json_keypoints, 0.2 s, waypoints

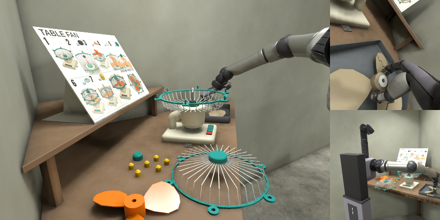R 462 -526 800, 0 0 -100, 98 18 0, 58, tips 12 4 105, 20 75 106, 5 75 105, -8 35 51. Base. Camera 349 541 1096, 30 -92 -27, -95 -30 -4
{"arm": {"points": [461.9, -526.4, 919.7, 423.5, -533.2, 799.7, 500.2, -519.0, 799.7], "thumb": [12.0, 4.1, 104.7], "index": [20.3, 74.7, 105.7], "middle": [5.2, 74.6, 105.5], "ring": [-8.2, 34.9, 51.1]}, "base": [0.0, 0.0, 0.000]}

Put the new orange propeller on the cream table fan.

{"arm": {"points": [462.0, -526.5, 919.9, 423.4, -533.3, 799.9, 500.3, -519.1, 799.9], "thumb": [11.9, 4.1, 104.6], "index": [20.2, 74.4, 105.7], "middle": [5.1, 75.1, 105.4], "ring": [-8.2, 33.9, 55.1]}, "base": [-0.1, 0.1, 0.000]}
